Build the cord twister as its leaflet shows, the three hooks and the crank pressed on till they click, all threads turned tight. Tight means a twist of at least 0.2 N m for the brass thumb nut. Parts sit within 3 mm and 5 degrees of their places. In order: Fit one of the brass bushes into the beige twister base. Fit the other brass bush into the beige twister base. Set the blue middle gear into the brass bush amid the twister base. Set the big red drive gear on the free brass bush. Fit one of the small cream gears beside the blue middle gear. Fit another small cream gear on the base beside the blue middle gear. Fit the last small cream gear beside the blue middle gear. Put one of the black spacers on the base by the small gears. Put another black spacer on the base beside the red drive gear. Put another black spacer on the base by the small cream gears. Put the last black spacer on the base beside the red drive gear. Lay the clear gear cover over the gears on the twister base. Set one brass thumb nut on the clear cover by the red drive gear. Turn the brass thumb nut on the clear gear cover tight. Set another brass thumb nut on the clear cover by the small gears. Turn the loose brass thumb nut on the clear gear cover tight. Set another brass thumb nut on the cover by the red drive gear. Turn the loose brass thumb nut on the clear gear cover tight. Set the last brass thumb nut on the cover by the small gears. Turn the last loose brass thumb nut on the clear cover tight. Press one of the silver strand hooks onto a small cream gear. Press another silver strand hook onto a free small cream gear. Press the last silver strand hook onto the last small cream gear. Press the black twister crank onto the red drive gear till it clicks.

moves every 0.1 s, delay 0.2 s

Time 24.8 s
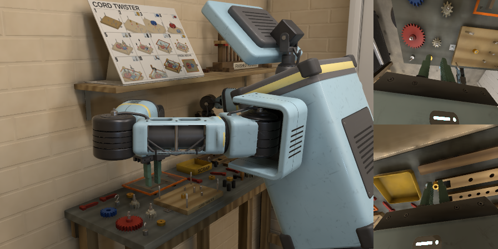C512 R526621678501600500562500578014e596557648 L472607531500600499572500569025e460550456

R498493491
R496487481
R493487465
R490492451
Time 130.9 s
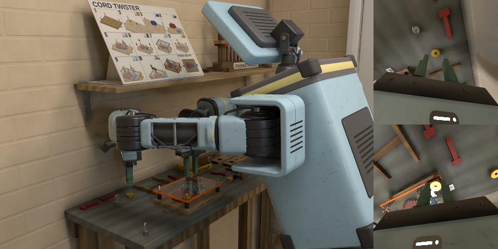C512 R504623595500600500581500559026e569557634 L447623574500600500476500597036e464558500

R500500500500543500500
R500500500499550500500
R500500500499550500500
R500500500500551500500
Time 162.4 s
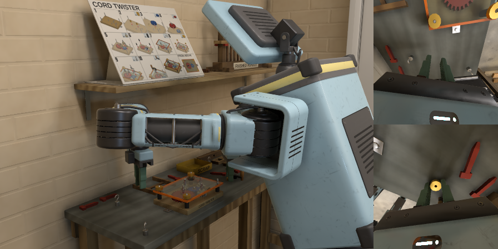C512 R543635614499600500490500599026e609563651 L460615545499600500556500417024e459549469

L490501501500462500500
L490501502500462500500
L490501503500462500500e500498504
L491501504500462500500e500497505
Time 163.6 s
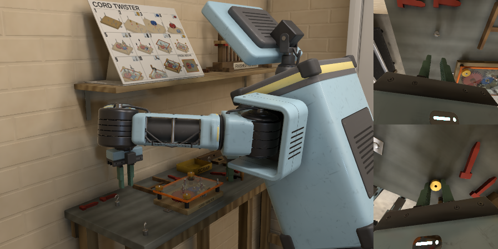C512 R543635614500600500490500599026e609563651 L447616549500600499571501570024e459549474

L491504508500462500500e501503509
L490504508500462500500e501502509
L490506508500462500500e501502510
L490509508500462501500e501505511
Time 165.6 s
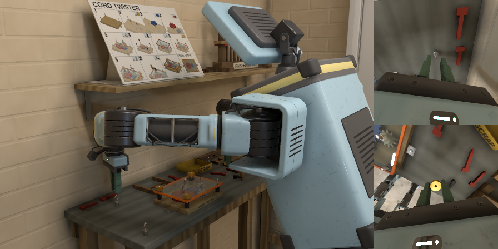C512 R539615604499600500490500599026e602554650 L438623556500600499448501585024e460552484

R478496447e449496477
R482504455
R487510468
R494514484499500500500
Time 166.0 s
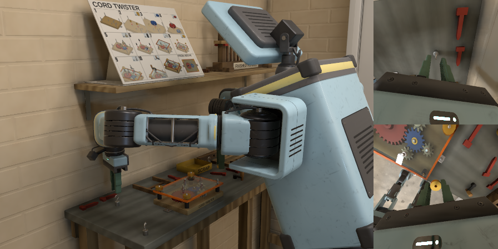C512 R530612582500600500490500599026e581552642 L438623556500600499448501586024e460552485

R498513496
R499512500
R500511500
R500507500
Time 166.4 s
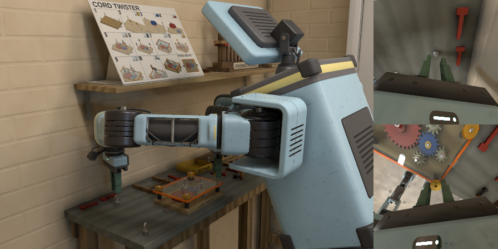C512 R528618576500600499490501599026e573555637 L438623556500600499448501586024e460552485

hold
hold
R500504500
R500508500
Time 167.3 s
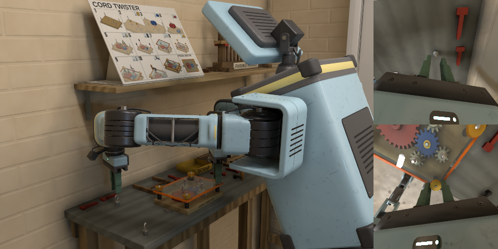C512 R528622576500600499490501599026e573558637 L438623556500600499448501586024e460552485

hold
hold
R496501502
R489502505
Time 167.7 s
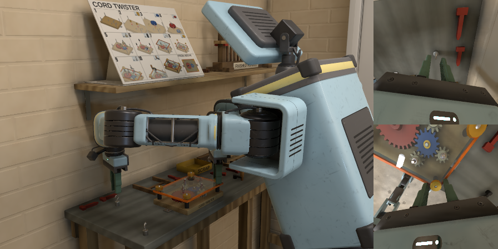C512 R528622576500600499490501599037e573558637 L438623556500600499448501586024e460552485

R487502506
R489501506
R493500511
R496500517
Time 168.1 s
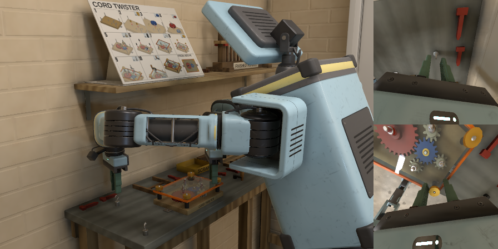C512 R524623577500600499490501599037e572559636 L438623556500600499448501586024e460552485

R500500519
R505500514
R512500508
R524500505
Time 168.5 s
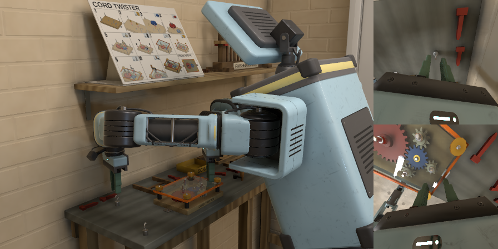C512 R522623583500600499490501599037e574558638 L438623556500600499448501586024e460552484

R528500500
R520500494
R511500487
R505500481
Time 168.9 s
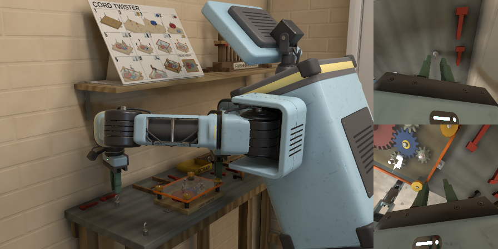C512 R530623586499600500490500600036e581558642 L438623556500600499448501586024e460552485

R500500480e487499493
R494500485e488498493
R485500491
R474500495
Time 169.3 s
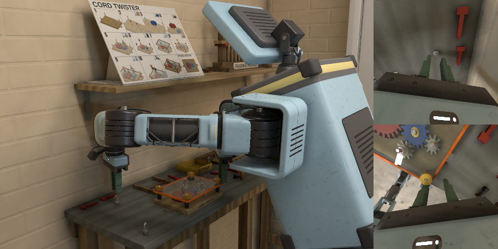C512 R533623579500600500489500599037e578558641 L438623556500600499448501586024e460552485

R472500500
R481500505
R491500511
R496500517
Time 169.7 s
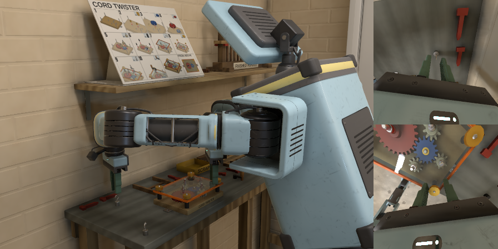C512 R524623577501600499489501599037e572559636 L438623556500600499448501585024e460552484

R500500519
R504500514
R513500508
R524500504
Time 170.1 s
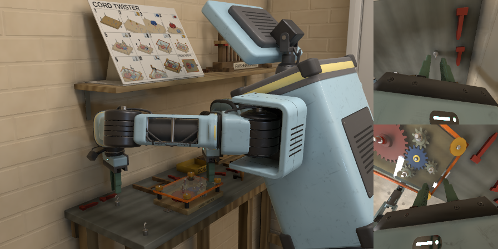C512 R522623584500600499490501599037e574558638 L438623556500600499448501586024e460552485

R527500499
R520500494
R511500488
R504500481
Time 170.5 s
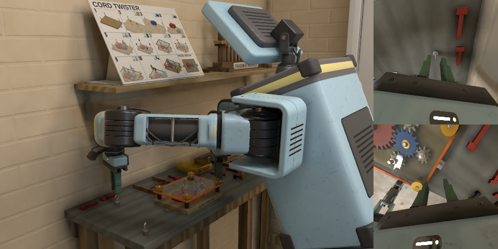C512 R530623586499600500490500600036e581558642 L438623556500600499448501586024e460552485

R499500480
R494500484
R485500490
R474500495
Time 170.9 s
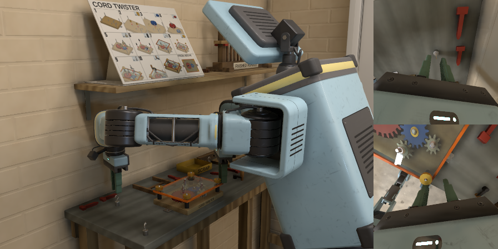C512 R533624579501600500489500599037e578559641 L438623556500600499448501586024e460552485

R473500500
R481500505
R490500511
R495500518
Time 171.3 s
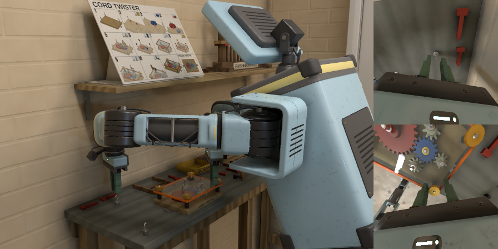C512 R524624577501600499489501599037e572559636 L438623556500600499448501585024e460552484

R500500519
R504500514
R516500509e514495509
R535500507
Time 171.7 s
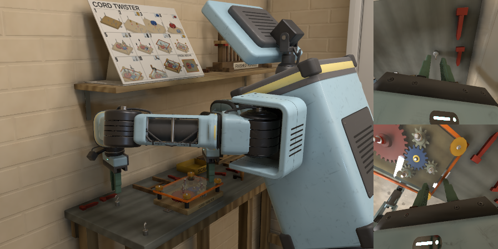C512 R522624584500600499490501599037e575559638 L438623556500600499448501586024e460552485

R538500494
R523500475
R499499469
R479498479
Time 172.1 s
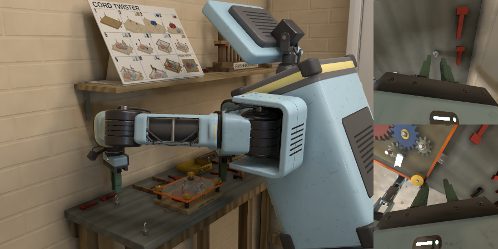C512 R534624583500600499490501599037e582558643 L439623556500600499448501586024e460552485

R477499491
R489500498
hold
hold
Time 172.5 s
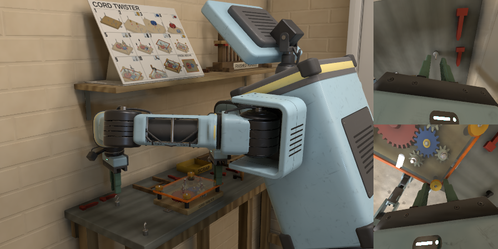C512 R528623575500600500490500599037e573559637 L438623556500600499448501585024e460552485

R500500500500500500492
hold
R500500500500500500492
hold
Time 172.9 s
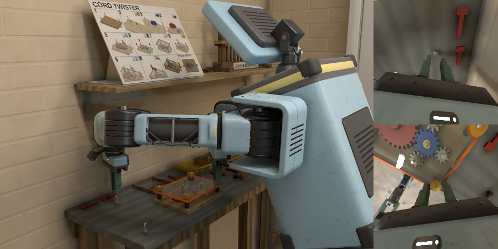C512 R528623576500600499490501599029e573559637 L438623556500600499448501586024e460552485

R500499500500500500492
hold
R500499500500500500492
hold
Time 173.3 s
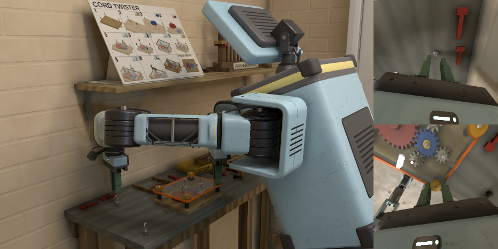C512 R528623576500600499490501599024e573559637 L438623556500600499448501586024e460552485

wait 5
R500499500500521500500
R500499500500542500500
R500499500500549500500
R500499500500551500500e501502501
R500498500500551500500
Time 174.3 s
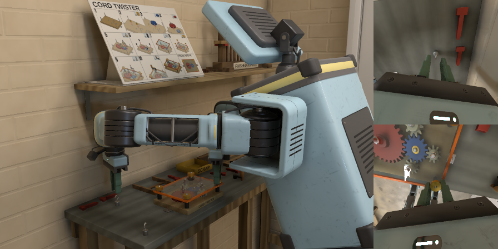C512 R528623576500600499530500595024e573560637 L438623556500600499448501586024e460552485

R500498500500550500500
R500498500500550500500
R500498500500551500500
R500498500500551500500
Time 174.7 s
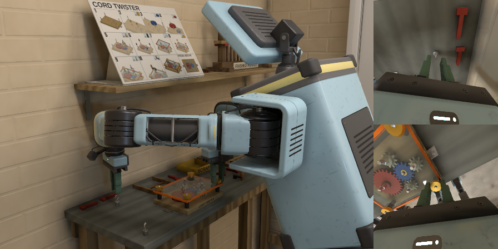C512 R528623576500600500588500548024e573562637 L438623556500600499448501586024e460552485

R500498500500547500500e501502500
R500498500500529500500
hold
hold
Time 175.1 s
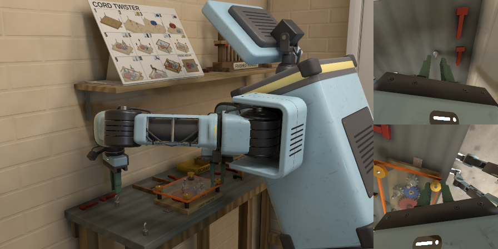C512 R528623576500600500598500479024e574564637 L438623556500600499448501585024e460552485

R499498500500500500500
R499498500500504500500
R499498500500522500500
R499498500500541500500
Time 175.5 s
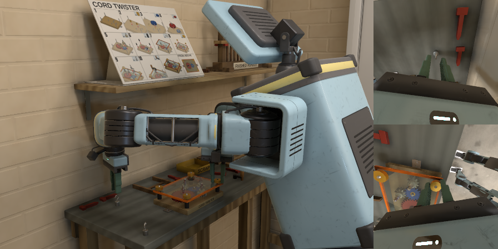C512 R528623576500600500597500475024e574565637 L438623556500600499448501586024e460552485

R499498500500550500500
R499498500500553500500
R499498500500553500500e501504500
R499498500500549500500
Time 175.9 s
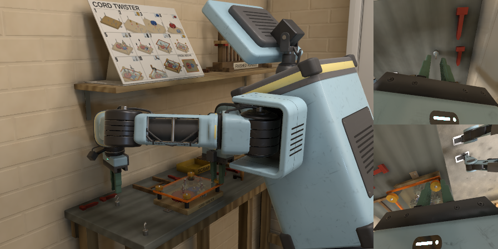C512 R528623576500600500565499424024e574567637 L438623556500600499448501586024e460552485

R499498500500530500500
R499498500500511500500
hold
hold
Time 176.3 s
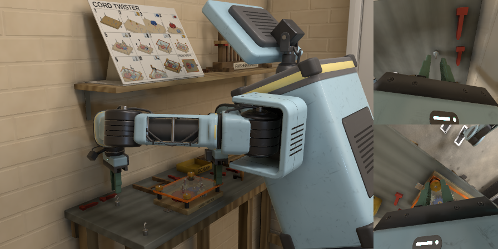C512 R528624576500600499515499401024e575569636 L438623556500600499448501586024e460552485

R499498500500522500500
R499498500500544500500
R499498500500551500500
R499498501500552500500e501505500
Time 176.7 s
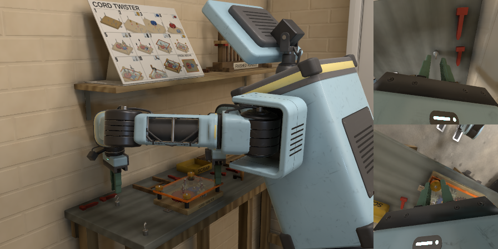C512 R528624576501600499491499400024e575570636 L438623556500600499448501586024e460552485

R499498501500552500500
R499498501500549500500
R499498501500531500500
R499498501501512500500
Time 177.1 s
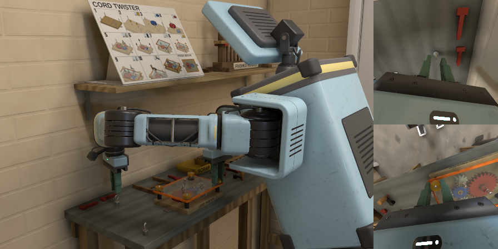C512 R528624575500600499424500435024e575573636 L438623556500600499448501585024e460552485

hold
hold
R500498501500502500512
hold
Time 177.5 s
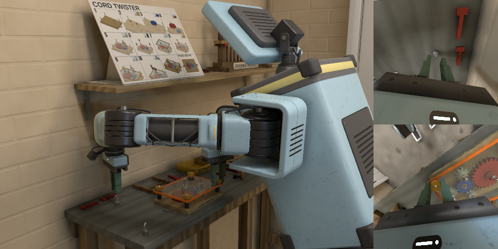C512 R528624576500600499414500449024e575575635 L438623556500600499448501586024e460552485

hold
hold
R500499500500500500500 L500500500500498500500
R500490501500499500500 L500500500500490500500
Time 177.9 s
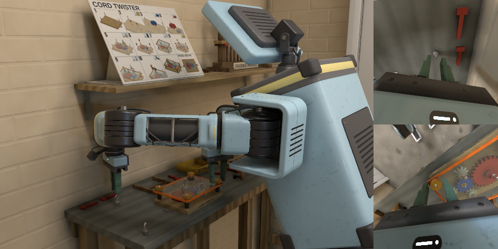C512 R528623576500600499413500450036e576574636 L438623556500600499448501586024e460552485

R500480505500497500500 L500500500500481501500
R500480519500490500500 L500499500500477501500
R500485536500483500492 L500499500501479500500
R499492548500477500500 L500500501500488500500
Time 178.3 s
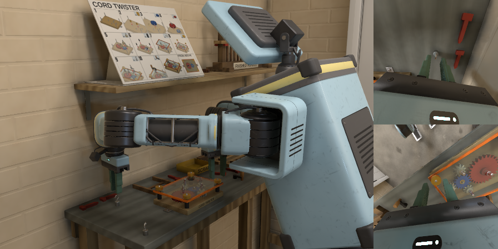C512 R528617578500600499416499446036e575572636 L438623556500600499432501574024e460552484

R499497552500472500492 L500500501500496500500
R499500552500469500495
R499501551501468500500
R499502549501467500500
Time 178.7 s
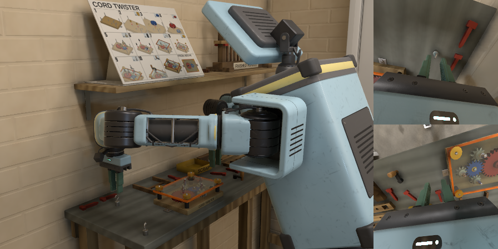C512 R527614599500600499441499419023e587567644 L438623556500600499422500562024e460553484

R500502548500466500500
R500501548500465500500e518492507
R499501548500465501500e515492505
R499501548500465501500
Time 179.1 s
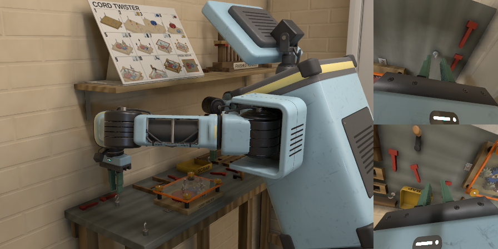C512 R527615620500600499487499401023e597565648 L438623556500600500422500562024e460553484

R499501549501466500500
R499502550501467500500
R499502551501468501500
R499505552500470501500
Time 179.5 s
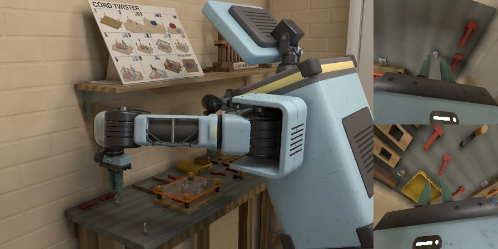C512 R526616642500600500538500407023e602562650 L438623556500600499422500562024e460553484

R500510550500473500500
R499516536501480500500
R499518521501488500500
R500512509501494500500
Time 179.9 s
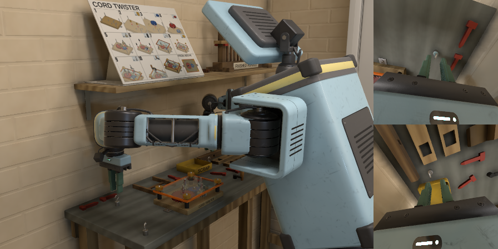C512 R525619664500600500572500431023e601562650 L438623556500600499422500562024e460553484

hold
hold
hold
hold
